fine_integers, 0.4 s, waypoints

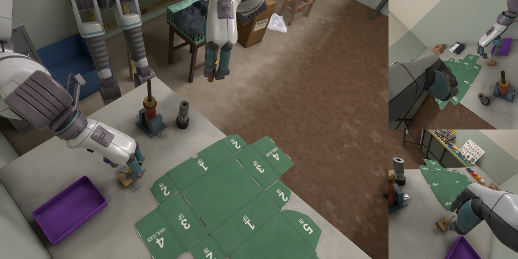R 701 -213 894, 4 4 -100, 75 65 6, 30, tips 21 32 153, 30 83 155, 5 83 154. L 628 63 1060, 5 -2 -100, -92 39 -5, 3, tips 21 -45 153, 30 -66 154, 5 -70 154. Base. Camera 999 -250 1491, -44 35 -83, 49 86 11
70098,-21285,89409,12949,28373,798,3039,2078,3182,15298,3039,8251,15485,526,8271,15442,62806,6253,106006,-17207,25934,-610,303,2123,-4491,15274,3010,-6642,15394,495,-7025,15388,0,0,0

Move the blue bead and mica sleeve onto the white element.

69437,-20930,93594,13696,29116,1849,4086,2177,2718,15297,3037,8785,15481,527,8808,15440,62783,6261,106017,-17209,25935,-604,0,2020,-5390,14983,2942,-6351,15299,617,-6313,15071,-1,6,1
